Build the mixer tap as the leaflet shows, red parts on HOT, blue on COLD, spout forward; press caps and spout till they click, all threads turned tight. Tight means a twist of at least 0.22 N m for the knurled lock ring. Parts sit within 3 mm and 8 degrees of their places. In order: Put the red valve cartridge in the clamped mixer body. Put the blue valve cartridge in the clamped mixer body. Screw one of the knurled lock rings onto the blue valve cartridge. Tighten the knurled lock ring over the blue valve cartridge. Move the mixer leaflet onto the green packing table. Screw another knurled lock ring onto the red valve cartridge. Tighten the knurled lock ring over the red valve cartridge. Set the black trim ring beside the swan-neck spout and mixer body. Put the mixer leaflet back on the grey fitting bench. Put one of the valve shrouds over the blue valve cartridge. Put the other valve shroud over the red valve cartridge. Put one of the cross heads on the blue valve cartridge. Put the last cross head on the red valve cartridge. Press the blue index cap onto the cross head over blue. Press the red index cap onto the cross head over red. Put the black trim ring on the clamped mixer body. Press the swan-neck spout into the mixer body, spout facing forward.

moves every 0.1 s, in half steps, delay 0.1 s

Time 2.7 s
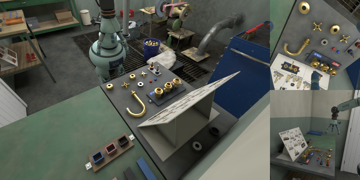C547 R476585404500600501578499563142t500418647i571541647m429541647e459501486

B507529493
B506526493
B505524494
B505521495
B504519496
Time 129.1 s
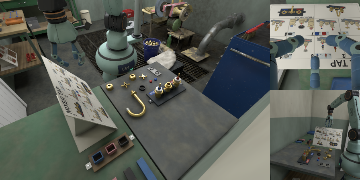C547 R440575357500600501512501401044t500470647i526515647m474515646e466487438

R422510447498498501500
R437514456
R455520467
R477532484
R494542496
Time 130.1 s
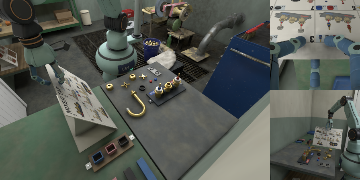C547 R423589345500600500513500401036t500474647i523513647m477514646e455496421

Rt500505500i496498500m504497500
Rt500505500i496498500m504497500
Rt500505500i496497500m504498500
Rt500505500i496497500m504498500
Rt500505500i496497500m504498500
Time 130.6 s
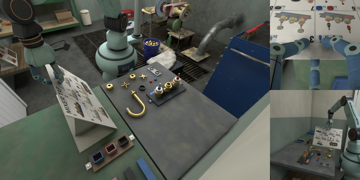C547 R423589345500600500514500401023t500482647i518510647m482510646e455496421

Rt500505500i495498500m504498500
Rt500505500i495498500m504498500
Rt500505500i495498500m504497500
Rt500505500i495497500m504497500
Rt500506500i494497500m504497500
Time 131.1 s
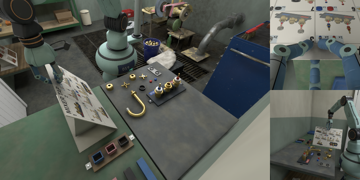C547 R423588346500600500514500401011t500488647i512507647m487507647e455496421

Rt500506499i494497499m500500499
Rt500507499i493497499m500500499
Rt500505497i495498497m506497497
Rt500508495i490495494m513492494
Rt500512492i485492489m519489489
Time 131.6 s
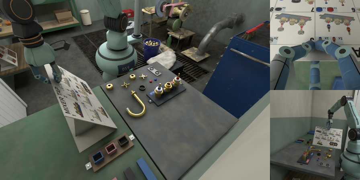C547 R423588345500600500514500401005t500493647i508504647m487508647e455496421

Rt500511494i486493491m518490490
Rt500509495i489495493m515492492
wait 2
R511492510498500501500t500513492i483492488m521488487
R524482520t500517490i478489484m525485483
R534476527t500517489m526485482
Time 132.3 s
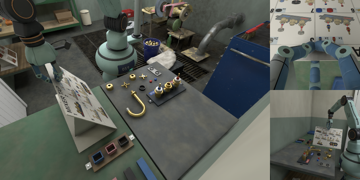C547 R425587347500600500513500401002t500494646i507503646m488507647e456496422

R536476528
R536478528t500519487i475487480m527484479
R536482528t500521486i473486477m530483476
R539484529t500523484i471484474m532481473
R539484529
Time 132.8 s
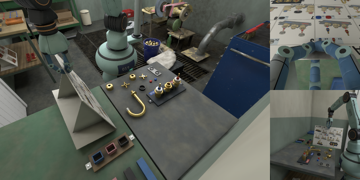C547 R435582355500600500513500401000t500495645i506502645m491506646e462490431

R536484528
R534482527m530482474
R524470520
R516458511
R507454506
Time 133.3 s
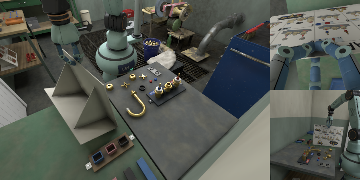C547 R443576361500600499513499401000t500494645i506502645m492506646e467486440

R501462502
R500476500
R500490500
hold
hold
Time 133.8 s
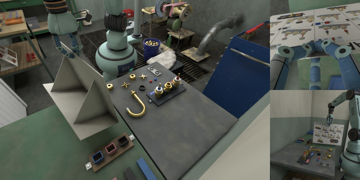C547 R444569361500600500514500401000t500494645i506502645m492506646e467485443

R500476500
R500450500
R501430502
R504426500
R514426498
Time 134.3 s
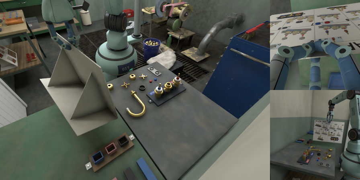C547 R444558361500600500513500401000t500494645i506502645m492506646e468484445

R526434499501498502500
R537446499501484502500
R545464498500470500500
R555480495500464500500
R565490493500462500500
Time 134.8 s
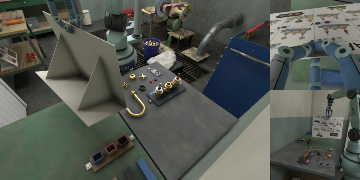C547 R453544361500600500528500404000t500495645i506502645m492506646e470484447

R571496493500460500500
R574498494500460500500
R576498495500462500500
R578498494500462500500
R582500492500462500500
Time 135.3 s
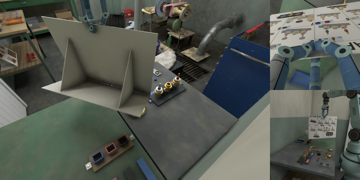C547 R473543359499600500561501420000t500494645i506502645m492506646e473484447

R584500493501462497500
R586500492501462497500
R586498492500462500500
R589498493500464500500
R589500493499466498500
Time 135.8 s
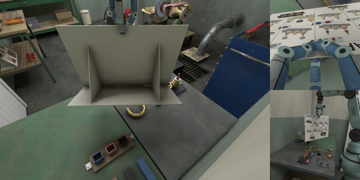C547 R496543357498600500585501447000t500494645i506502645m492506646e478485443

R586500492499468498500
R586498492499470498500
R589498493499470498500
R593500492499470498500
R593500492500474500500
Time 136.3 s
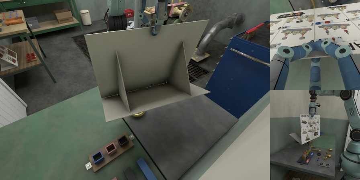C547 R521544356499600500597501475000t500495645i506502645m492506646e486489436

R591500493500480500500
R590502491499482498500
R586510492499482498500
R575528491499486498500
R561546488499490498500
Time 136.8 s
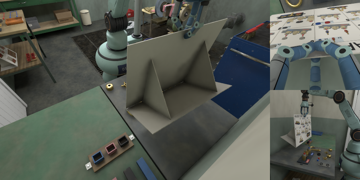C547 R545546354498600500600501494000t500495645i506502645m492506646e498497427

R541560488499494498500
R525568491
R512572492
R505572491
R503570492
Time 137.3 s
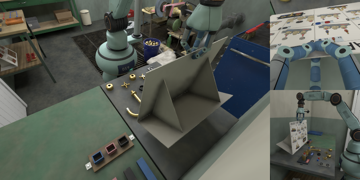C547 R554564351499600500600501497000t500495645i506502645m492506646e504501423

R502566495
R501558497
R500546500t500518488i477488482m523486482
R500524500t500506497i491496495m508495495
R500506500t500499500i501500500m499500500
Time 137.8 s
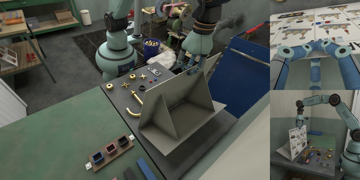C547 R554580350499600500600501497000t500494645i506502645m492506646e505503421

Rt500497500i503501500m497501500
Rt500495500i504502500m496502500
hold
hold
Rm499500499
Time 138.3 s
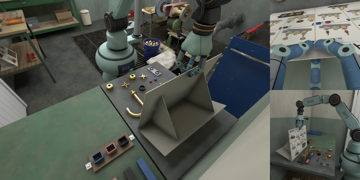C547 R554580350499600499600501497010t500489646i511504646m487509647e505503421

R501502497m500500499
R508504483
R517508469497500499500t500494500i505504500m496502499
R522512460t500487501i511508501m488505500
R523514457497500497500t500487501m487506500
R523516457m488505500
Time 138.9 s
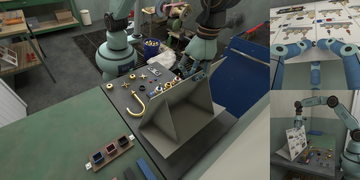C547 R557581344500600499600500497020t500483646i515507646m483511646e508508416

R522514460497500497500i504503500m492503500
R522516460495500498500m496501500
R521518462m499499500
R512512477m502498500
Rm503497500
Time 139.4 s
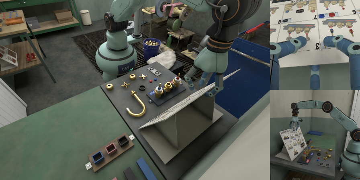C547 R563586333501600496600499497042t500475647i522513646m470517646e513520408

Rm505497500
Rm505496500
R502500499499500498500m505497500
R508506488m505497499
R512514477497500499500
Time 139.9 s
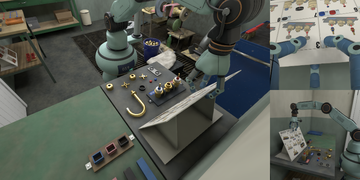C547 R564586332502600495600498497038t500475647i523513646m474514647e513521407

R511512480
R505504491m503498500
hold
hold
Rt500495500i503502500m497501500
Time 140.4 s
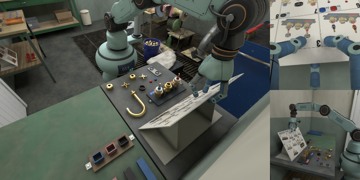C547 R566588329502600494600497497036t500475647i523513646m477513647e515526404

Rm496502499
Ri503502500m495502499
Rt500499500m497502499
R500490500m498501500
R500470500m501500501
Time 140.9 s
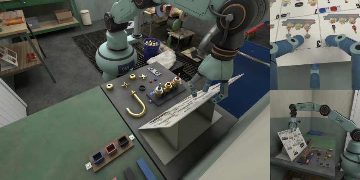C547 R566588329502600494600497497045t500470647i526515647m473515646e515526404

R497454503500498500500
R489448514m503499500
R478456529503496501500
R462470552503494501500
R450484570503492501500
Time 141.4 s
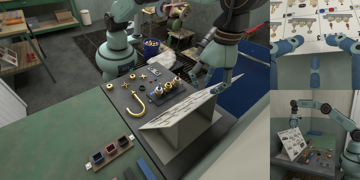C547 R563577332502600495600498499044t500470647i526515647m474515647e513521407

R444488577503490503500
R443490578506490504500
R444492577506490504500
R451492568505492502500
R465494548503494503500
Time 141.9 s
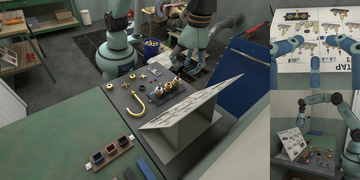C547 R549574352501600498600499508044t500470647i526515647m474515647e500498425

R479498527
R493500510503498501500
hold
hold
hold
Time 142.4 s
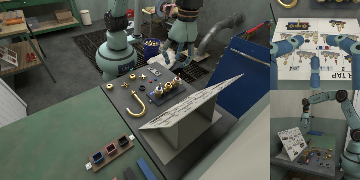C547 R543573359500600499599500511044t500470647i526515647m474515647e496494431

B496500500
B485500500
B470500500
B458500500
B453500500
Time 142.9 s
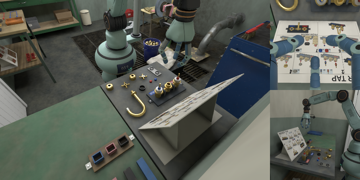C547 R541574363500600500599500511044t500470647i526515647m474515647e493494436

B458500501
R503500497 B471500501
B488500500
B497505499
B497513500
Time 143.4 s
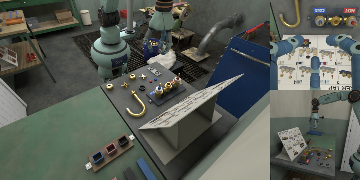C547 R528573380501600499599500511044t500470647i526515647m474515647e482494451

B492521500
B489526500
B487528500
B488526501
B491521500
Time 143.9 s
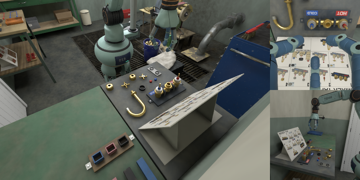C547 R536573389500600500599500511044t500470647i526515647m474515647e488494461

B494514500
hold
hold
hold
hold
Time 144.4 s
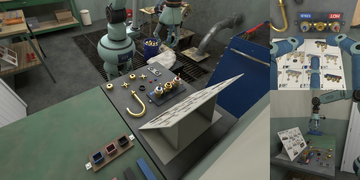C547 R539573395500600500599500511044t500470647i526515647m474515647e492494467

hold
hold
hold
hold
hold
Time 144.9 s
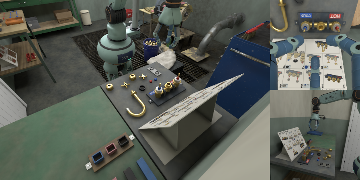C547 R539573395500600500599500511044t500470647i526515647m474515647e492494467

R498502501t500499500i501500500m499500500
R478512501t500492500i507504500m493504500
R456524500
R431540502
R411552502
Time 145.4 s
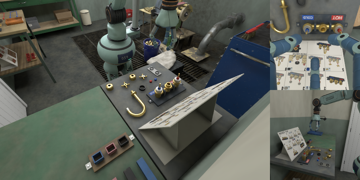C547 R535576395500600500599500511055t500464647i530517647m470518647e490493467

R400558503
R394562503
R396564502
R400564503
R400566503
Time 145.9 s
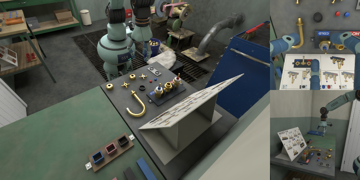C547 R508592395501600500599499511060t500462647i533519647m467519647e481490469

R400570503
R402572502
R404574501
R409576501499498503500
R413580501
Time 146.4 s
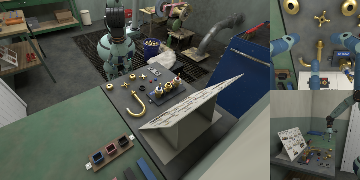C547 R481612396501600500599499511060t500462647i533519647m467519647e474492462

R424588501
R439588501
R463576501
R485554500
R497526499
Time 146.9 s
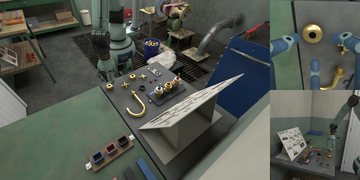C547 R463634396501600500599499512060t500462647i533519647m467519647e467501448

R500508500
hold
hold
R500520500
R497540499
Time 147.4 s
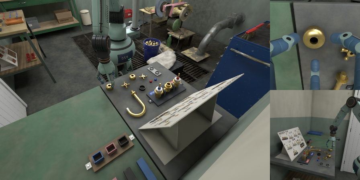C547 R462637396500600500599500512060t500462647i533519647m467519647e467503446

R497548497503502501500
R497540497t500506500i495497500m505497500
R499524498i491495500m509495500
Rt500506500i494497500m504497500
R501500502t500506500i496498500m504497500
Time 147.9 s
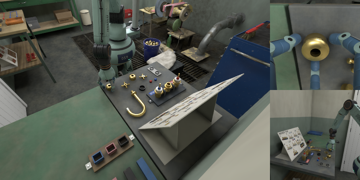C547 R462647396500600501599500511052t500466647i529517647m471517647e466509439

Rt500504499i497498499m503498499
Rt500510497i488493496m512493496
Rt500514494i482489492m519489492
hold
Rt500512495i484491493m516491493
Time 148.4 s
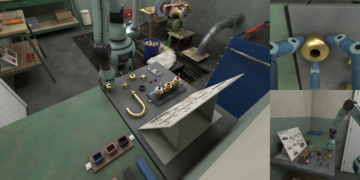C547 R462647396500600501599500511041t500471646i525514646m475514646e466509440

Rt500511496i485492494m515491494
Rm514491494
R502496499
R506478499
R514454498
R538434492
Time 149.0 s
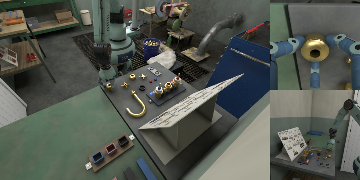C547 R462645396500600501599500511041t500472646i525514646m475514646e467508441

R563422485
R585424480
R596432475499500498500
R602440474
R603448476
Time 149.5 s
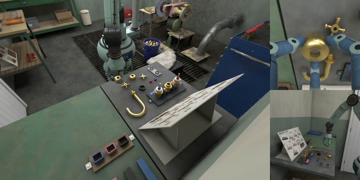C547 R481626392499600500599501511041t500472646i525514646m475514646e475500451

R609452474
R612456472
R614464471
R614470471
R610482473499500498500
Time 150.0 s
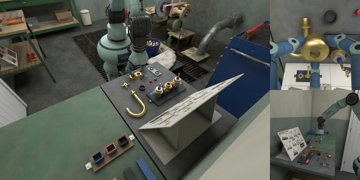C547 R510613385499600500599501511041t500472646i525514646m475514646e487501452

R609496474
R587518479
R561536484
R533548490
R512552497
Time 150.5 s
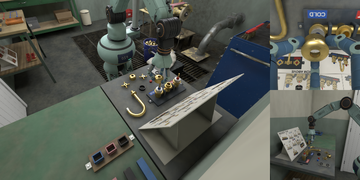C547 R536615379499600500599501511041t500472646i525514646m475514646e499511446

R503552501
R500542500t500510497i485493494
R500524500
hold
hold
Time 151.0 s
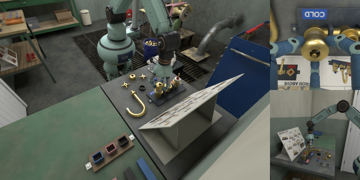C547 R537627378500600500599500511041t500471646i525514646m475514646e501517442

hold
R497502499m513491494
R497504499
R498508501
R500510500i486493494
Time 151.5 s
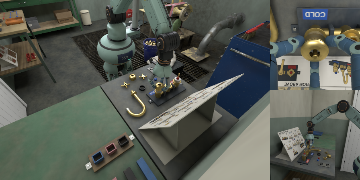C547 R537627378500600500599500511041t500471646i524514646m475513646e501517442

R500512500
R500512500
R500512500
R500512500
R500510500
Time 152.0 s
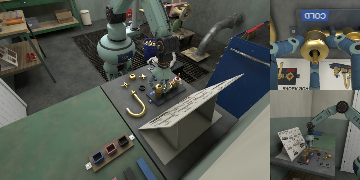C547 R537630378500600500599500511041t500471646i524514646m475513646e502518441

R500510500
R498512501
R498510501
R500506500
R500500500m515492494
